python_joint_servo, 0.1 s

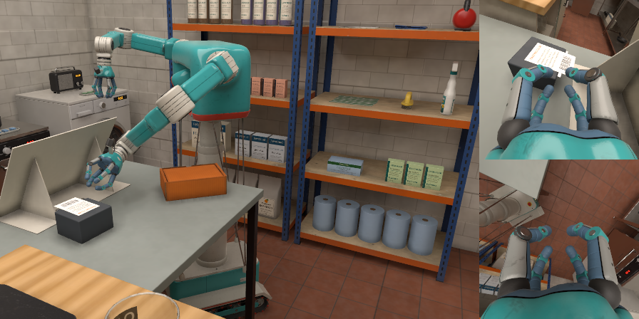R joints 90 56 -76 110 96 -79 141, 438 -151 1085, 9 10 -99, 38 -92 -6, 36, tips 0 -24 123, 25 0 123, 0 25 123, -25 0 123. L joints 59 55 -94 99 7 -94 -82, 530 430 915, 64 68 -35, 58 -14 80, 30, tips 0 22 123, 22 0 123, 0 -22 123, -22 0 123. Torso joints 517. Base. Camera 541 1704 1424, -35 -87 -34, -93 37 2
right.servo_j([1.573, 0.975, -1.329, 1.925, 1.682, -1.382, 2.462])
right.gripper.move(0.036)
right.move_thumb(0.000, -0.024, 0.123)
right.move_index(0.025, 0.000, 0.123)
right.move_middle(0.000, 0.025, 0.123)
right.move_ring(-0.025, 0.000, 0.123)
left.servo_j([1.032, 0.959, -1.649, 1.725, 0.117, -1.643, -1.433])
left.gripper.move(0.030)
left.move_thumb(0.000, 0.022, 0.123)
left.move_index(0.022, 0.000, 0.123)
left.move_middle(0.000, -0.022, 0.123)
left.move_ring(-0.022, 0.000, 0.123)
torso.move(0.517)
base.move(0.000, 0.000, 0.000)

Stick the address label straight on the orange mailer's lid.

right.servo_j([1.573, 0.976, -1.328, 1.926, 1.682, -1.382, 2.463])
right.move_thumb(0.000, -0.025, 0.123)
right.move_index(0.024, 0.000, 0.123)
left.servo_j([1.014, 0.851, -1.623, 1.545, 0.135, -1.615, -1.410])
left.gripper.move(0.031)
left.move_thumb(0.000, 0.023, 0.124)
left.move_index(0.022, 0.000, 0.124)
left.move_middle(0.000, -0.022, 0.124)
left.move_ring(-0.022, 0.000, 0.124)
